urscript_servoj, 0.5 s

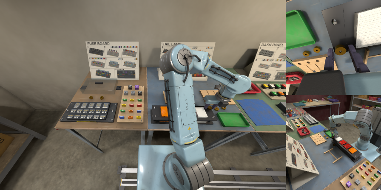R joints -21 47 -87 124 31 77 66, 364 -234 73, 0 1 -100, 2 100 1, 35. Torso joints 430. Base. Camera 18 186 575, 66 1 -76, 2 -100 0
servoj([-0.3659, 0.8135, -1.5138, 2.1633, 0.5454, 1.3523, 1.1471])
rq_move(130)
set_torso([0.430])
set_base([0.000, 0.000, 0.0000])

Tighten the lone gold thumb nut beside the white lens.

servoj([-0.3085, 0.5582, -1.2251, 2.1462, 0.4004, 1.0737, 0.4178])
